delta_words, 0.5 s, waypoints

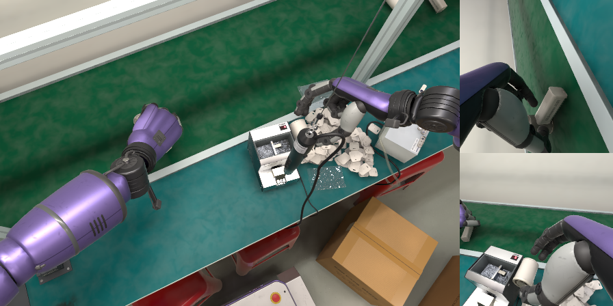R 248 890 427, -53 82 -21, -35 1 94, 84, tips 26 27 217, 41 137 219, 11 137 219, -18 70 116, -38 69 104. L -272 1006 464, -49 73 48, -70 0 -71, 34, tips 27 -40 206, 27 -123 207, 11 -77 120, -18 -72 107, -38 -70 97. Camera 1056, 0 94 35, 100 0 0

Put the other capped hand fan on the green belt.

R left 15 down 22 near 4 tipaway 1 close 1t500500500i500499501m500500500r500500500l501500499 L right 16 up 64 near 64 tipnear 1 open 4t499502503i499497502m499501509r500500506l500500505
